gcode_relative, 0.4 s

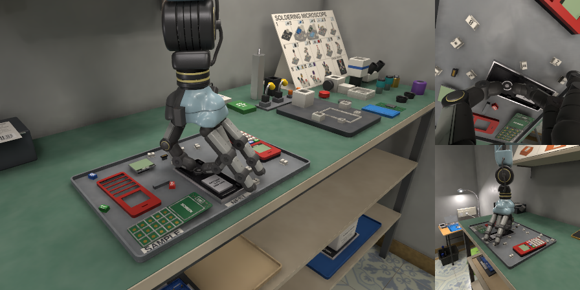R 458 -372 15, -4 0 -100, -100 -7 4, 14, tips 0 -20 158, 30 118 162, 0 17 160, -30 118 163. Camera 170 102 345, 41 -80 -44, -89 -46 0

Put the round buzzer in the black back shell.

G91 G1 X-0.7 Y-0.4 Z-0.8 A0.0 B0.0 C0.0 S18.0
M100 (thumb) 0.0 -2.9 0.3
M100 (index) 0.0 1.5 -1.0
M100 (middle) 0.0 3.0 0.6
M100 (ring) 0.0 1.5 -1.0
